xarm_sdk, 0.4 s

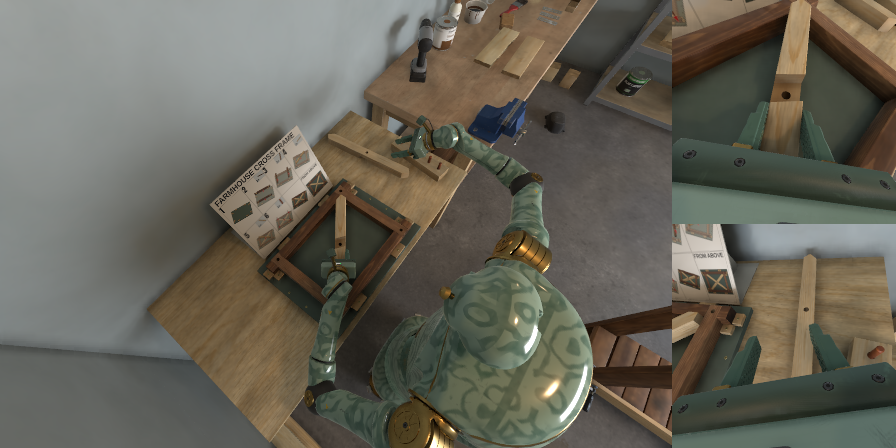R 579 -496 1000, 77 27 -57, 34 -94 1, 60. L 514 -47 913, 48 -64 -61, -80 -60 0, 38. Base. Camera 247 231 1912, 31 -32 -89, -79 -62 -5
right.set_servo_cartesian([579.3, -496.0, 999.6, 179.4, -55.3, 20.3])
right.set_gripper_position(462)
left.set_servo_cartesian([514.5, -47.3, 912.6, 179.6, -52.6, -52.8])
left.set_gripper_position(291)
base.move(0.0, 0.0, 0.0)

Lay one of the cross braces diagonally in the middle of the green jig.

right.set_servo_cartesian([632.0, -503.8, 935.2, 179.1, -53.4, 8.5])
left.set_servo_cartesian([514.2, -47.2, 890.0, 179.8, -52.5, -53.2])
left.set_gripper_position(415)
base.move(0.0, -0.2, 0.0)
